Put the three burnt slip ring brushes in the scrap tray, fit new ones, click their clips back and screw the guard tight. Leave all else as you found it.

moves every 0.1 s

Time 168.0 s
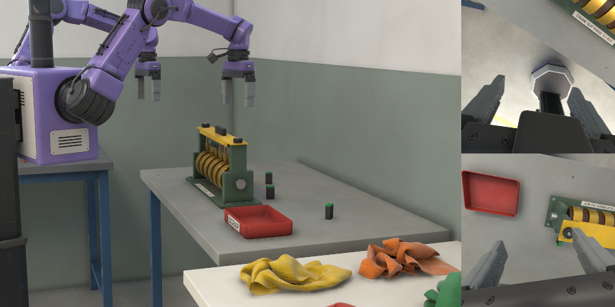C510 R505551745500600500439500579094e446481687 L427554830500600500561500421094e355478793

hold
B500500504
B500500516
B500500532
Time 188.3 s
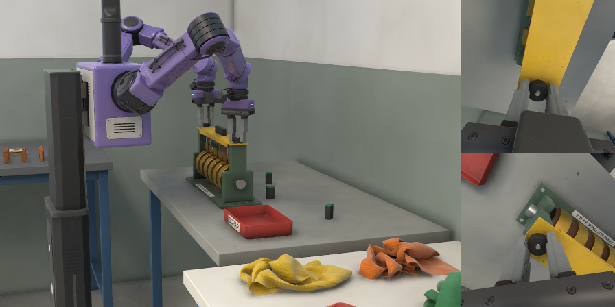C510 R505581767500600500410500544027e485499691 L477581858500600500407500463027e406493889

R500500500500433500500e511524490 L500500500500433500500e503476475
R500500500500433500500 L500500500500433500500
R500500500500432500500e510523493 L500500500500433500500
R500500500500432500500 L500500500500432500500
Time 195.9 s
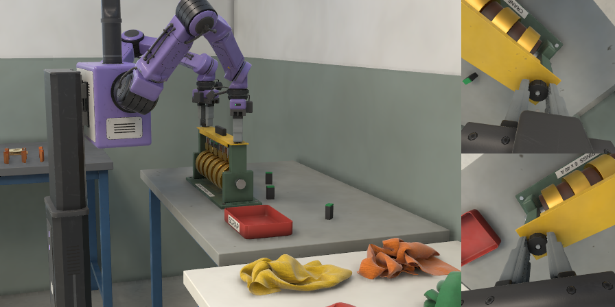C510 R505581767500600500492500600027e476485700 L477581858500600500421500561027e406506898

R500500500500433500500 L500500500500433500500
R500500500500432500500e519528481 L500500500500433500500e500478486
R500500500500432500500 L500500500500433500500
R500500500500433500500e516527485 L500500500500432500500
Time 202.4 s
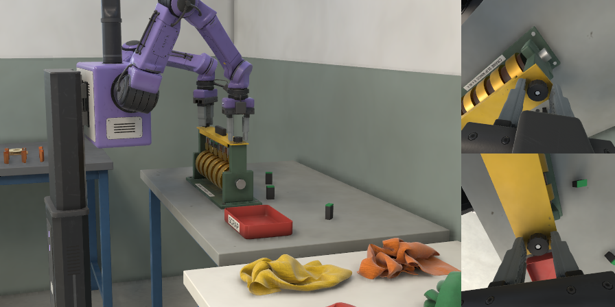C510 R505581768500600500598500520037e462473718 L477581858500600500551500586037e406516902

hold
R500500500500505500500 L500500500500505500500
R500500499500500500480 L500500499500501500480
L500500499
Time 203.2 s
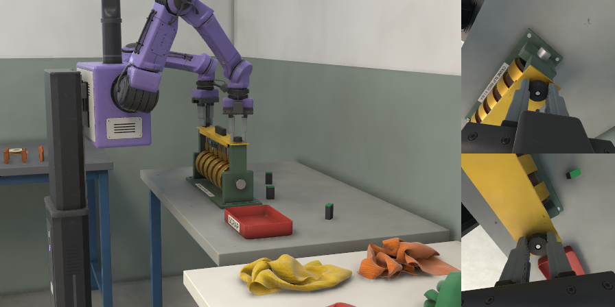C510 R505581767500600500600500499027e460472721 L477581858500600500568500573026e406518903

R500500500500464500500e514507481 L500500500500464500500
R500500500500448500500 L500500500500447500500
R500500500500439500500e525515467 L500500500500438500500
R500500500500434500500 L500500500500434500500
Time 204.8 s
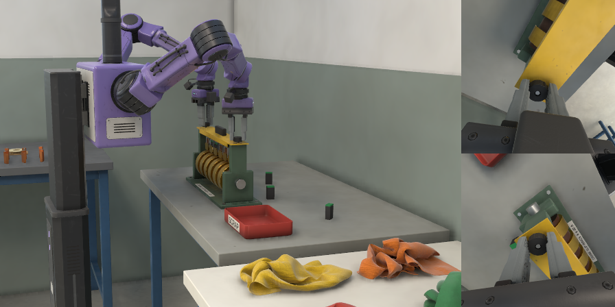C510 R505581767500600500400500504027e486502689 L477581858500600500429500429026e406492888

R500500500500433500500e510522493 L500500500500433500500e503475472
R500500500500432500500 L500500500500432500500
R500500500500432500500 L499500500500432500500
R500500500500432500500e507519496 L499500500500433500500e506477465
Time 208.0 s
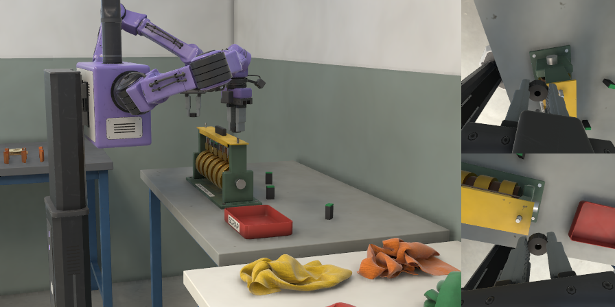C510 R504572757501600501557500418027e486521675 L464573865500600499599500486026e391481879

R497507481499559501500 L476520513500559500500e473546549
R497513481499559501500 L476532513500558500500e477562552
R498520480499558500500 L477545511500556501500e479581555
R498532480500558500500 L479555510501551500500e482591547
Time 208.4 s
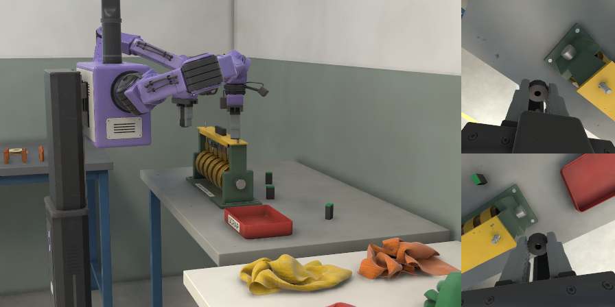C510 R503577750500600500489500401027e481523670 L456585869500600499566500425026e382502898

R498544481500557500500 L481560510501547500500e482583533
R498554482500554500500 L482563510500544500500e485566518
R498560483500550500500 L482563509500543500500
R498562485500544500500 L482563508500543500500
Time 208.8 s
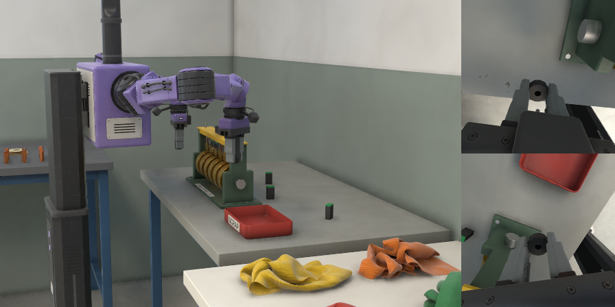C510 R502593744500600500436500423027e478530664 L450604873500600499524499403026e377528907

R498563487500539500500 L482562508501541500500
R498563488500534500500 L486556507501532500500
R499562490500530499500 L491549505500522500500
R499556492500522499500 L496537502500511500500
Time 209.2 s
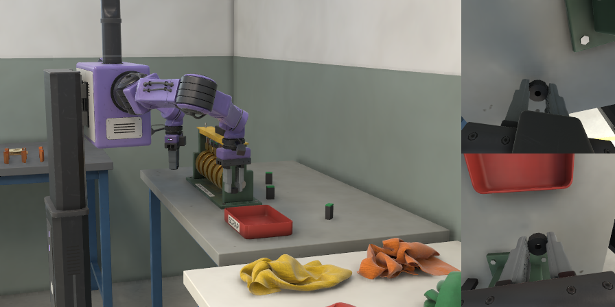C510 R501619740500600500407500462027e478535664 L445627876500600500480500402026e377533907

R500548495500513500500 L499526500
R500535497500506500500 L500516500
R500524499 L500509500
R499514500e504505503
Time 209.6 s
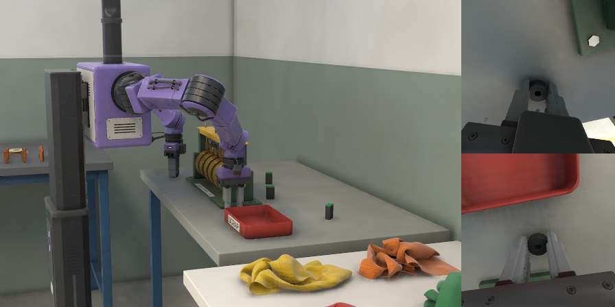C510 R501631739500600500405500470027e482537667 L445633876500600500478500402026e383532908

R500508501
R500504500 L500500500
hold
hold
hold
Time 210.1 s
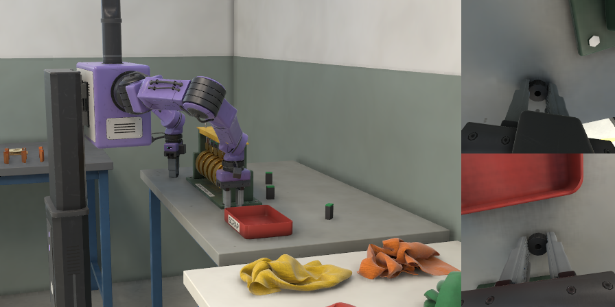C510 R501633739500600500405500470027e482538667 L445633876500600500479500402027e383531908

R500500500500500500517 L500500500500500500517
hold
hold
hold
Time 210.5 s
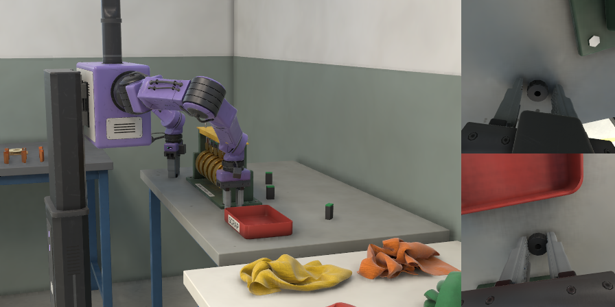C510 R501633739500600500405500470027e482538667 L445633875500600500479500402044e383531908

hold
hold
R500495500 L500495500
R500485500 L500486500
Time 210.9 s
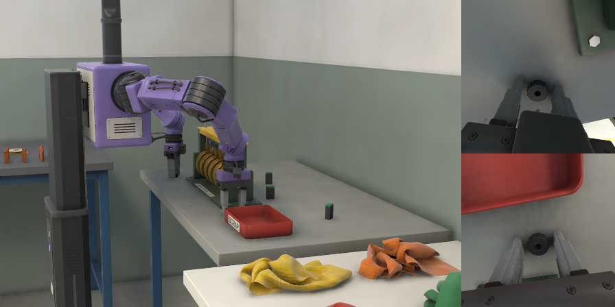C510 R501632739500600500405500470044e482538667 L445632876500600500479500402044e383531908

R499470502 L502473499
R498455505 L504458497
R498443509500500500492 L509447495500499500486e482500498
R498437512 L513440494500498500500
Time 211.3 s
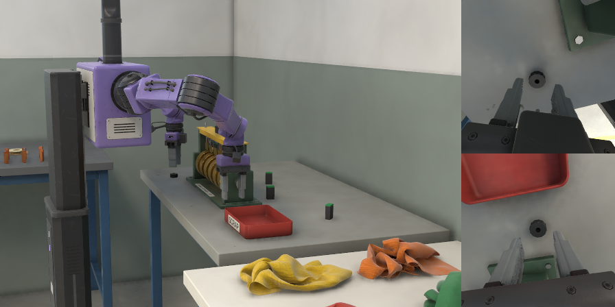C510 R501619740500600500405500470036e478535664 L447620875500600500479500402044e376532907

R498434515 L516438493
R497434517e503481505 L518437492500498501500
R497434519 L519437492500497501500
R496434521 L519437491500497500500e513464493
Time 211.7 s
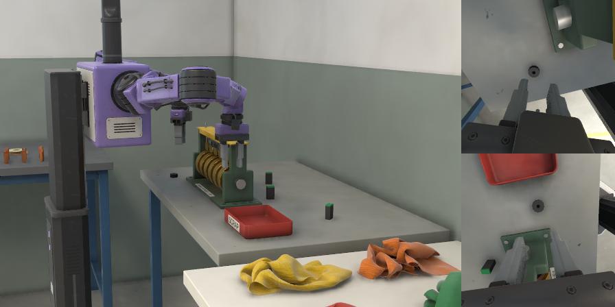C510 R500598745500600500405500470036e479529665 L452600873500600500481500402030e378523906

R496439523 L519436491500497500500e513470493
R496448523 L519436491e514475493
R495461527 L518439492499498500500e515473491
R494474534 L518443492499498500500e515475491
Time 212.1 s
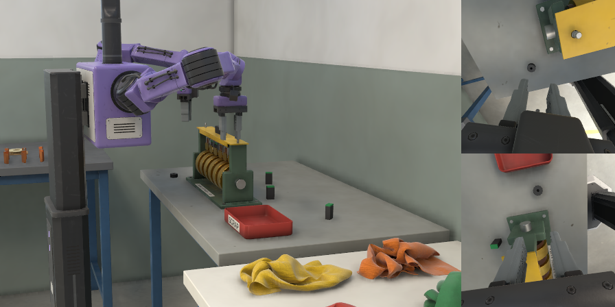C510 R499576754500600500405500470036e482518672 L459575869500600500485500401030e383513903

R493485545 L515452493500498500500e513480492
R491491557 L511466495e511487494
R490494566 L507480497500499500500
R489495570
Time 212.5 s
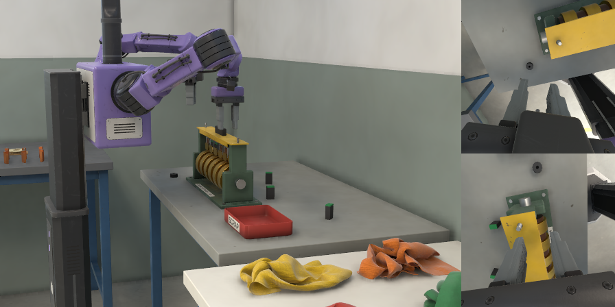C510 R497572772500600499405500470036e489506690 L463562867500600501487501401030e386507901

R488497570e515482569
R488499570e511489569
R488501567e507495567
R490503564e502498563
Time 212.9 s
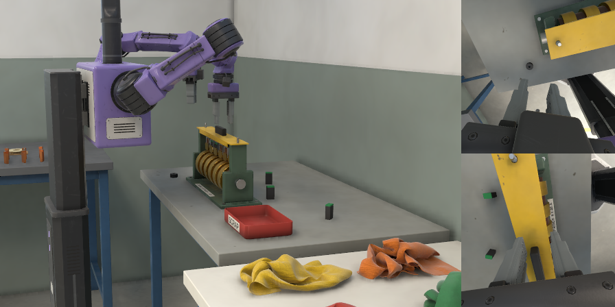C510 R493571796500600499405500470036e494500714 L463561867500600500487500401030e387507901

R491503554e500501552
R493503540
R496502523
R499502510
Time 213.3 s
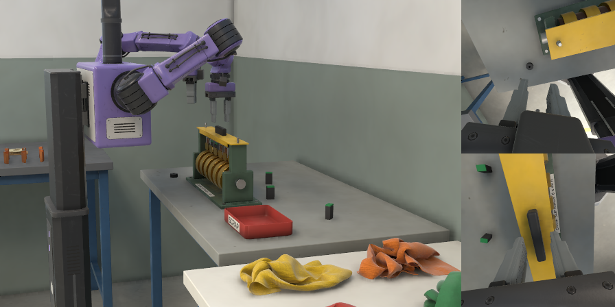C510 R491572812500600499405500470036e494501730 L463561867500600500487500401030e387507901

hold
hold
hold
hold
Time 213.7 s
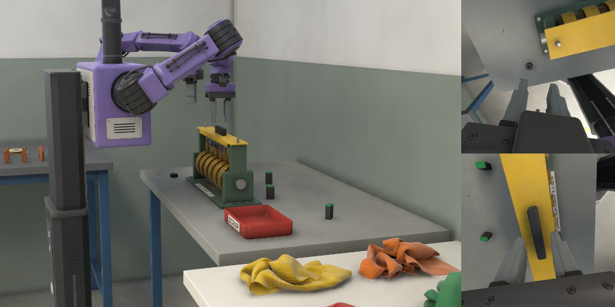C510 R491572813500600500405500470036e494501731 L464561867500600500487500401030e387507901

R500506500
R501513499
R501520499
R501522500
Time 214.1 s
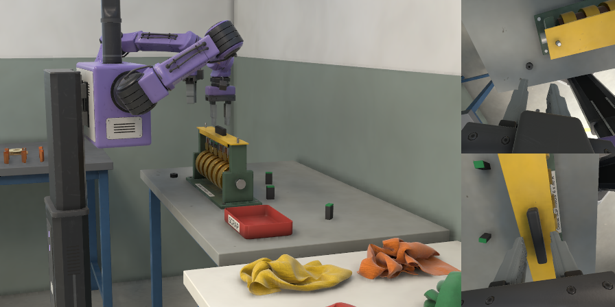C510 R491575813500600500405500470036e495502731 L463561867500600500487500401030e387507901

R500519500
R500513500
R500507500
hold
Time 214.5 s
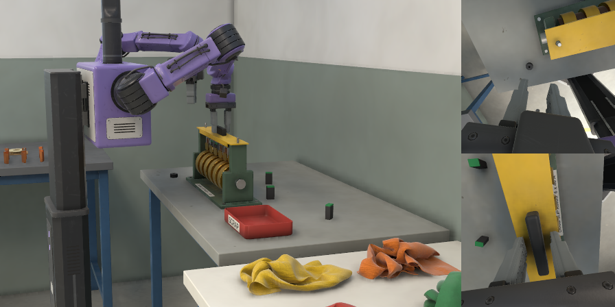C510 R491581813500600500405500470036e496504732 L463561867500600500487500401030e387507901

hold
R500500499500500500464
hold
hold
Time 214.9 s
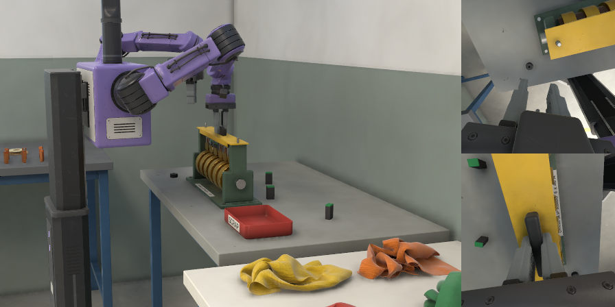C510 R491581813500600500405500470015e496504732 L463561867500600500487500401030e387507901

R500500500
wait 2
R500495500
R500490500e500499497
R500480500
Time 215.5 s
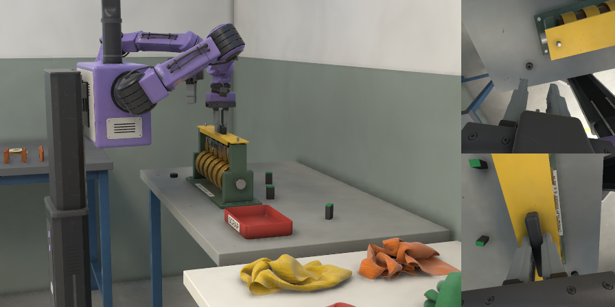C510 R491579813500600500405500470015e495504732 L464561867500600500487500401030e387507901

R499473500
R494467498
R486467496
R473478491e491485492
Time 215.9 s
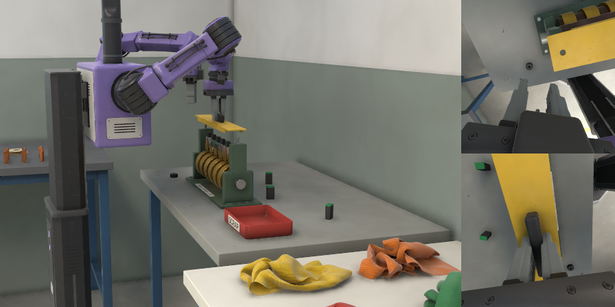C510 R488569812500600500405500470015e493499730 L464561867500600500487500401030e387507901

R463494487e493489492
R460510486e497494495
R463522487e499498500
R468537489e503505506
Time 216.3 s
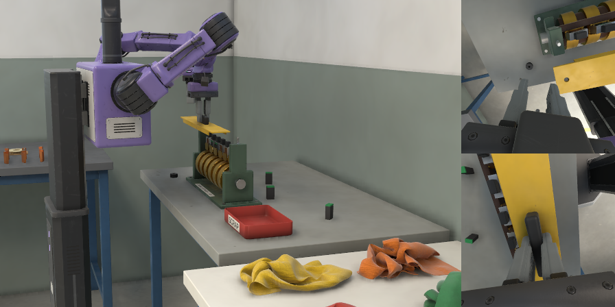C510 R476571808500600500405500470015e491496728 L463561867500600500487500401030e387507901

R471549491e505511512
R474557492e507515518
R476559492e507517522
R478560492e506519525
